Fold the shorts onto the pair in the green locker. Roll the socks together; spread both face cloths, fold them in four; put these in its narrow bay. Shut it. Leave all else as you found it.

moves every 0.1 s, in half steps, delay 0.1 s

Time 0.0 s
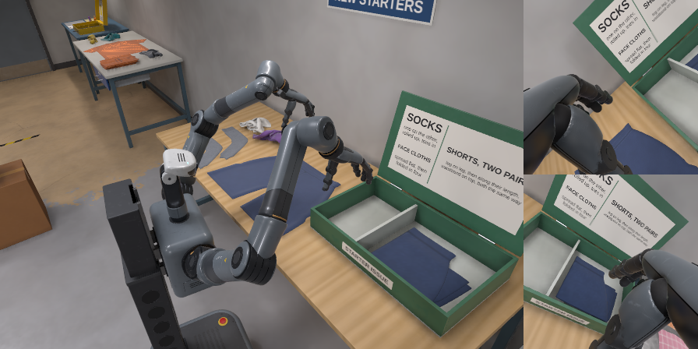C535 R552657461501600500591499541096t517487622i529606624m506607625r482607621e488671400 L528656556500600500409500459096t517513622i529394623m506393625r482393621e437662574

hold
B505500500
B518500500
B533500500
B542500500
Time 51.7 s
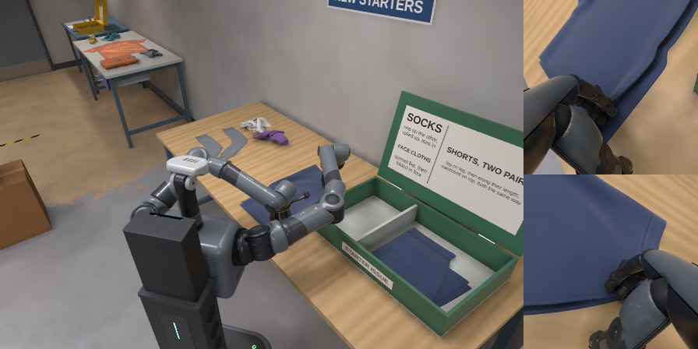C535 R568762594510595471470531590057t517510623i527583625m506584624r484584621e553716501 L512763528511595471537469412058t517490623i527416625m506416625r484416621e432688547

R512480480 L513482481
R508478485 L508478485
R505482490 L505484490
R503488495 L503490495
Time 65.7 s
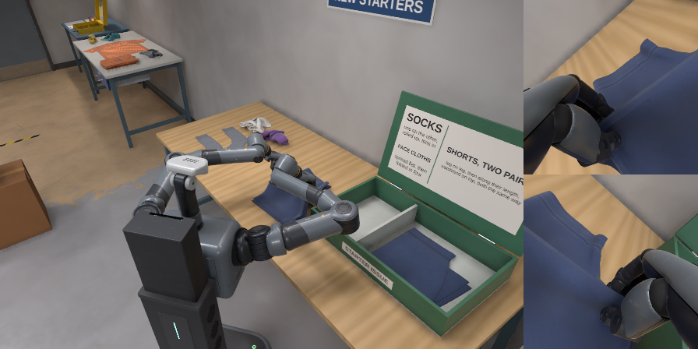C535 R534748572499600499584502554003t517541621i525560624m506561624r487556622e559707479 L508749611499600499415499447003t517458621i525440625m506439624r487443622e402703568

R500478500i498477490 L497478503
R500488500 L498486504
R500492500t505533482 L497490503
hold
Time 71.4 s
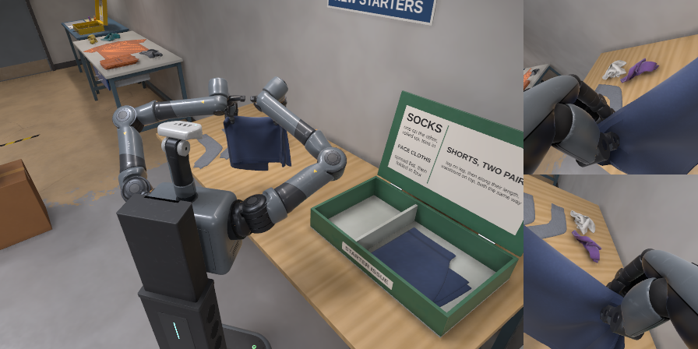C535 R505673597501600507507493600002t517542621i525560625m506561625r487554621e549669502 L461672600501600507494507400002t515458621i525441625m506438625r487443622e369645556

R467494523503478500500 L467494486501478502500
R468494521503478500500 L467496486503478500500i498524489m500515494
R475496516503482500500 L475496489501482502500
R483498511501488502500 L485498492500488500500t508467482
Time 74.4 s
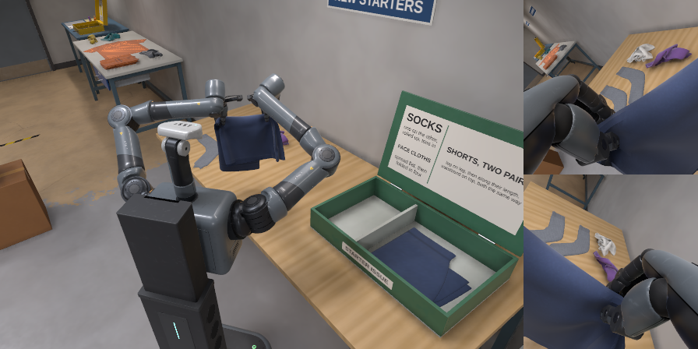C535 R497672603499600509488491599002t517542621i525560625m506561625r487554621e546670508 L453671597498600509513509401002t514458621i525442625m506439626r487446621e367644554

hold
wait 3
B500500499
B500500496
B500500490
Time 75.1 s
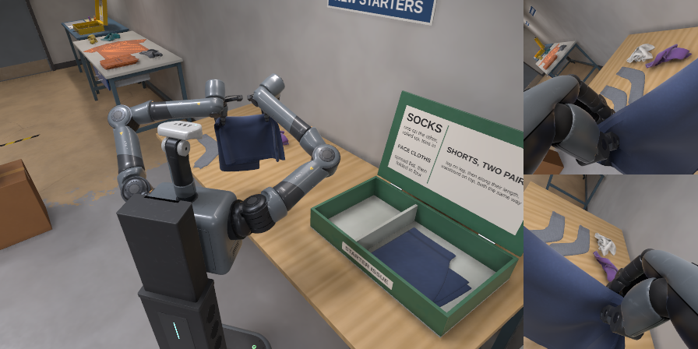C535 R497672602499600509488491599002t517542621i525560625m506561625r487554621e546670508 L453671597498600509513509401002t514458621i525442625m506439626r487446621e367644554

B500500482
B500500475
R503498497 B500500468
R503498497 B500500462
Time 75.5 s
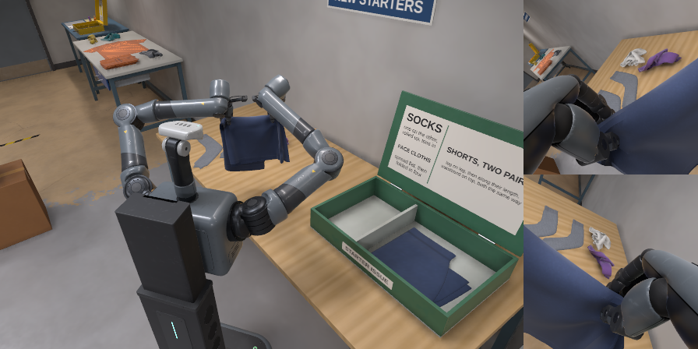C535 R507672598500600508495492600002t517542621i525560625m506561625r487554621e548670500 L462671595499600509506509401002t515458621i525441625m506439626r487446621e374644558

R503498497 L502500499 B500500456
B500500450
L503498497 B500500444
Rr500499500 Le499494496 B500500439
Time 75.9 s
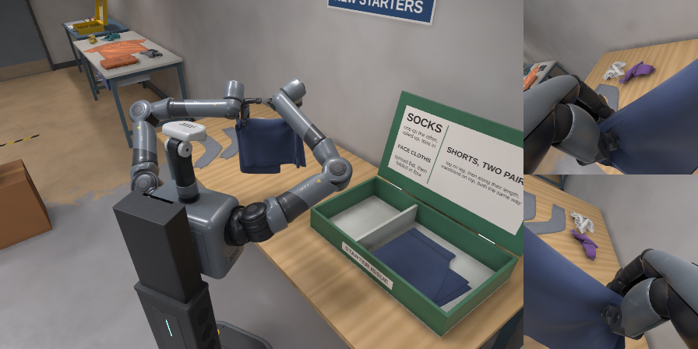C535 R526672585501600508509492599002t517542621i525560625m506561625r487554621e553670482 L481672589500600509492509401002t515458621i525441625m506439626r487447621e388644565

B500500434
B500500430
R500498497 B500500426
Rr500499499 B500500423
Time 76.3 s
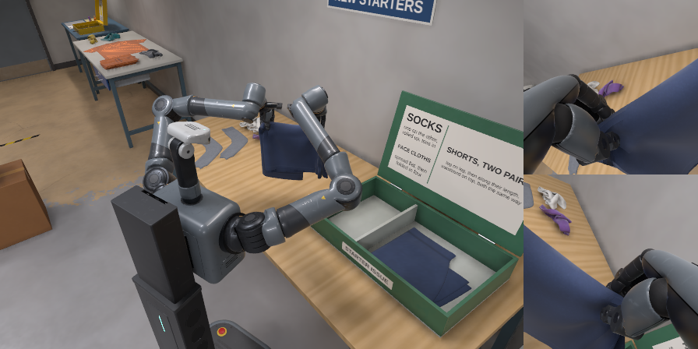C535 R549672563503600508529492595002t517542621i525560625m506561625r487554622e554670457 L506672576502600509472509405002t515458621i525441625m506439626r487447621e410643571

B500500419
B500500416
B500500414
B500500414
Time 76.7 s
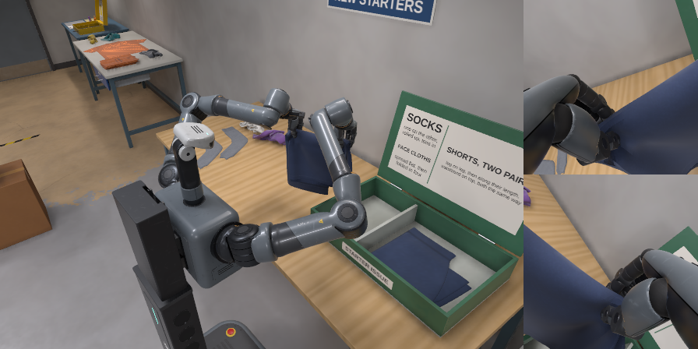C535 R570672531504600507551492585002t516542621i525560625m506561625r487554621e549670427 L531672554504600508449509414002t516458621i525441625m506439626r487448621e437643573

Rm500485493 L499498498 B500500413
B500500413
B500500413
B500500415
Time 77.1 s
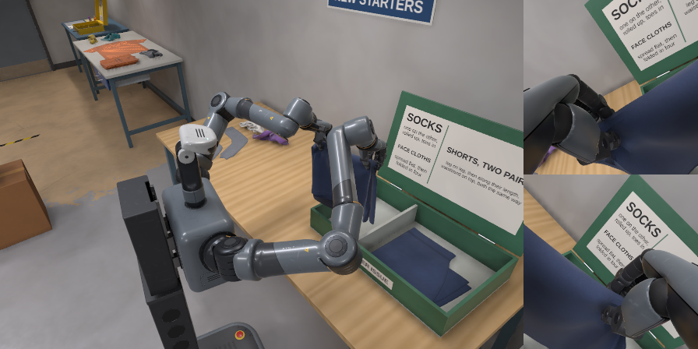C535 R583672493506600506571492570002t516542621i525560625m506561625r487554621e537670398 L551672525506600507429509430002t516458621i525441625m506439626r487449620e465643567

B500500417
B500500420
B500500422
B500500426
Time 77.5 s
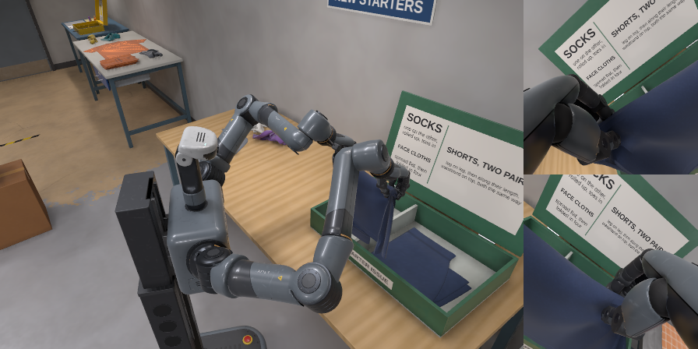C535 R586672456507600504586491551002t515542621i525560625m506562625r487554621e518670374 L563672494508600505415509449002t516458621i525441625m506439625r487449620e489643556

B500500430
Rt507534481 B500500435
L497498503 B500500440
Lm500515493 B500500446
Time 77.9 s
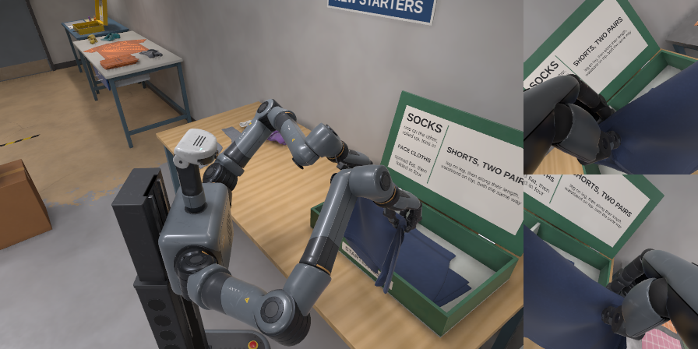C535 R581672425508600503594491533002t515542622i525560625m506562625r487554621e499670359 L566672468509600504406509467002t517458621i525441625m506439625r487449620e506643543

R500500503m500484493 B500500451
Ri498475489 B500500458
Rr500498500 B500500464
L500498503 B500500470
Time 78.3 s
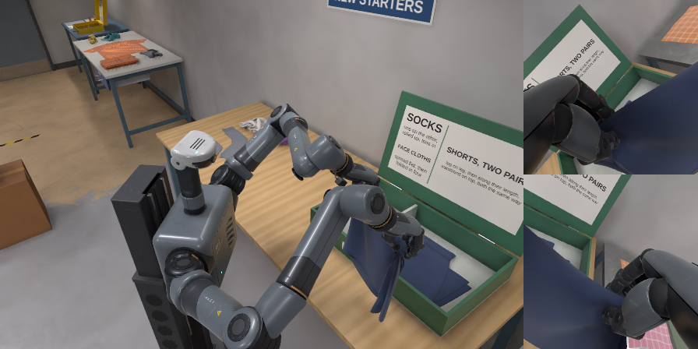C535 R575672406508600502598491520002t515541622i525559625m506562626r487554621e485670351 L566672450509600503403509479002t517458622i525441625m506439625r487449620e516643532

R498498504t508535480i498475488 B500500477
Rr500498499 B500500484
L498500504498500501500 B500500492
B502500501
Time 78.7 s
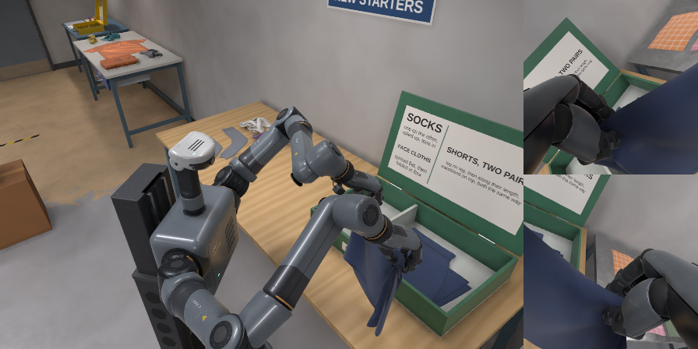C535 R572672399509600501598491515002t515541622i525559625m506562626r487554622e479670348 L565672443509600502402509484002t517458622i525441625m506439625r487449620e519643528

L500498503 B511500514
B523500530
R510504502 B536501546
L514506504 B546502559
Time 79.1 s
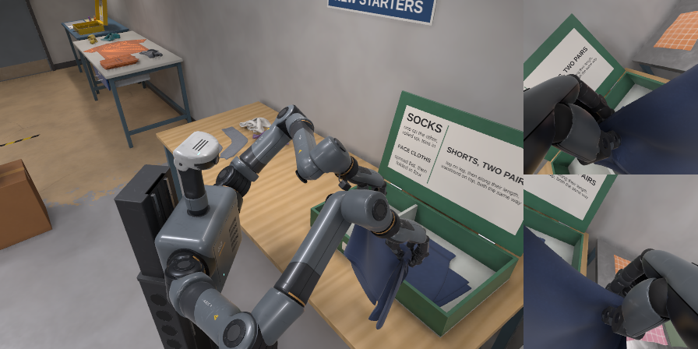C535 R584671407509600502597491522002t515541622i525559625m506562626r487554622e496670350 L573671451509600502403509477002t517458622i525441625m506439626r487449620e523643532

R511504507 B554503568
B558504572
R500498506 B558504573
B556504569
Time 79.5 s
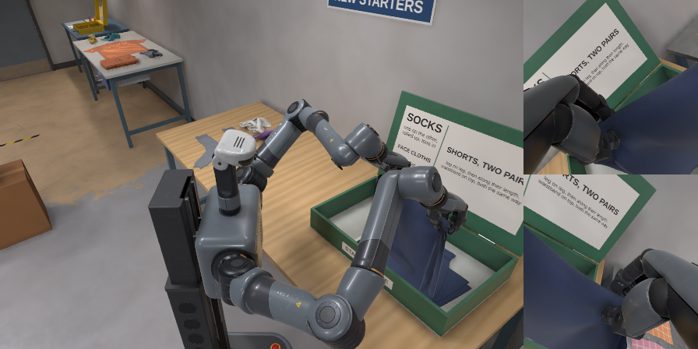C535 R617672437508600504590492542002t515541622i525559625m506562626r487554622e542670362 L598672478508600504410509457002t516458622i525441625m506439626r487449620e530643546

B551503561
Li498526488 B542502550
R495496497 B531501536
L490494495 B519501522
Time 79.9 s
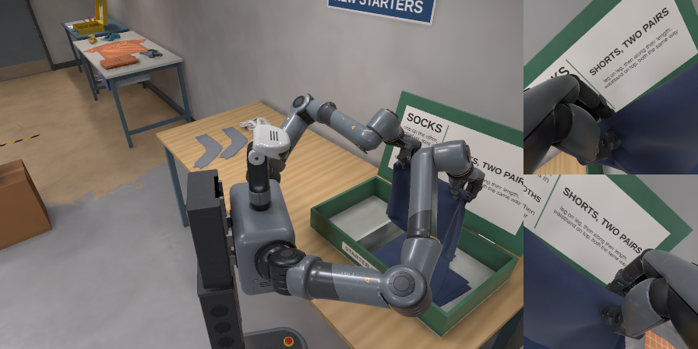C535 R638673464507600504583492556002t515541622i525559625m506562626r487554622e574670378 L612672501507600505418508444002t516458622i525441625m506439626r487449620e534643557

R489492493 Lm500516493
R491494492 L491494492t507465480
L492496494502500499500
Li498526487
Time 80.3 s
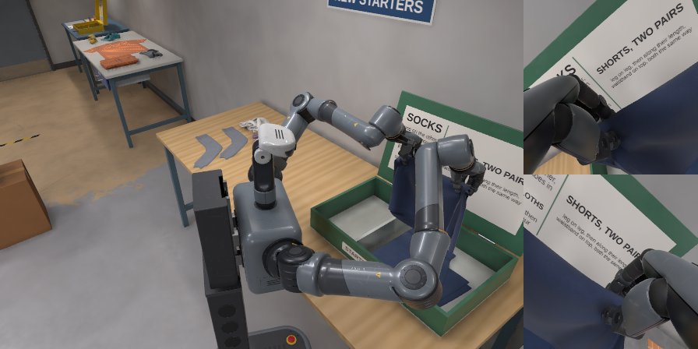C535 R638672465507600505582491557002t515541622i525559625m506562626r487554621e577670379 L612671502507600505418509443002t516458622i525441625m506439626r487449620e534643558

hold
hold
hold
L499496498
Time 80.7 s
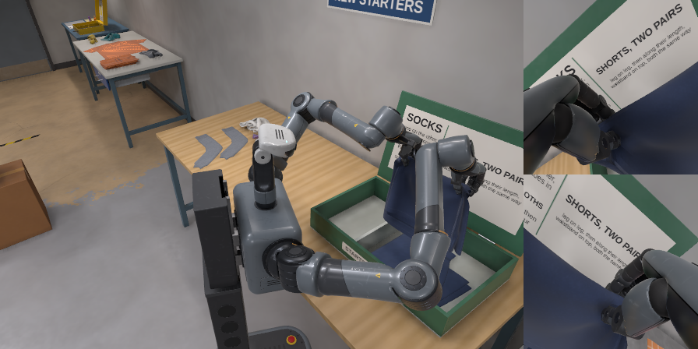C535 R638672465507600505582492556002t515541622i525559625m506562626r487554621e577670379 L612672502507600505418509443002t516458622i525441625m506439626r487449620e534643558

L499496498
hold
hold
hold
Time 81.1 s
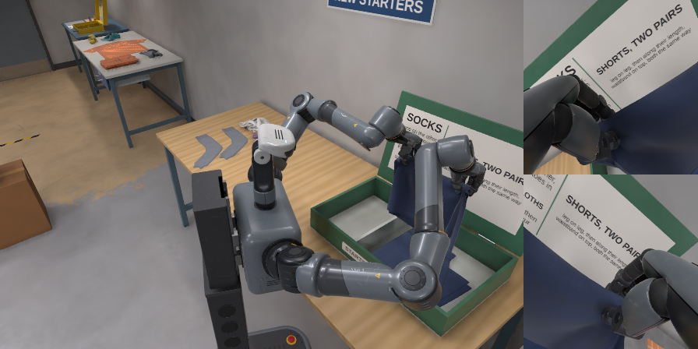C535 R638672465507600505582491557002t515541622i525559625m506562626r487554621e577670379 L612672502507600506418509443002t516458622i525441625m506439626r487449620e534643558

hold
hold
hold
hold
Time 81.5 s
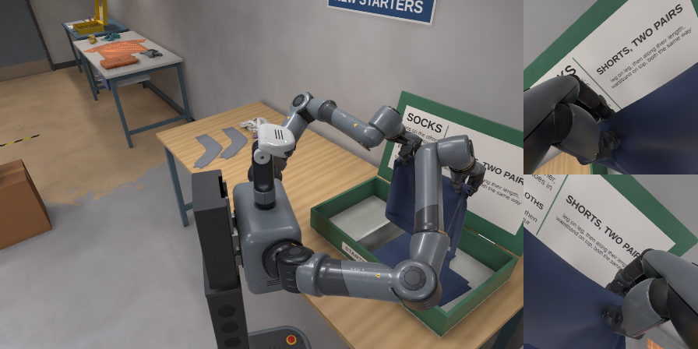C535 R638672465507600505582491557002t515541622i525559625m506562626r487554621e577670379 L612671502507600506419509443002t516458622i525441625m506439626r487449620e534643558

hold
hold
hold
hold
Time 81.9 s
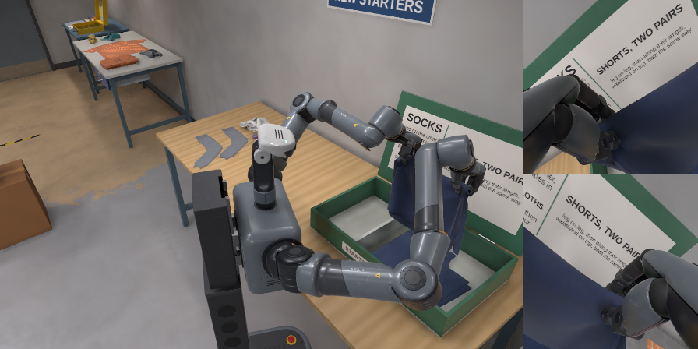C535 R638672465507600505582491557002t515541622i525559625m506562626r487554621e577670379 L612672502507600506419509443002t516458622i525441625m506439626r487449620e534643558

hold
hold
hold
hold
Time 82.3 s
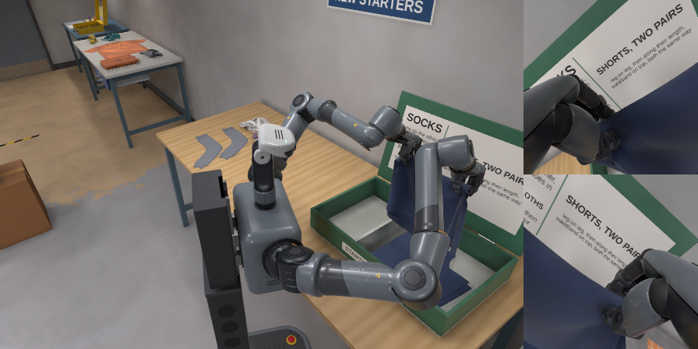C535 R638672465507600505582491557002t515542622i525559625m506562626r487554621e577670379 L612672502507600506419509443002t516458622i525441625m506439626r487449620e534643558

hold
hold
hold
hold
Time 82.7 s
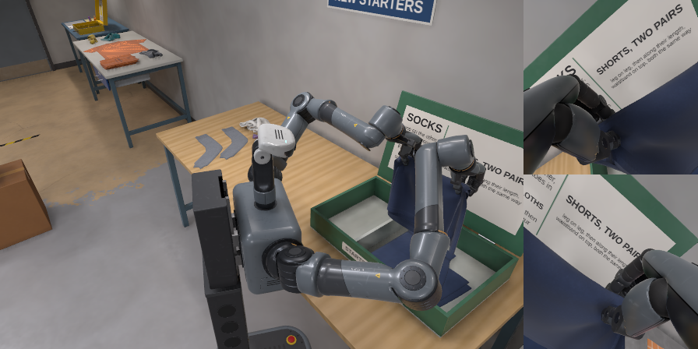C535 R638672465507600505582491557002t515542622i525559625m506562626r487554621e577670379 L612672502507600506419509443002t516458622i525441625m506439626r487449620e534643558

hold
hold
hold
hold
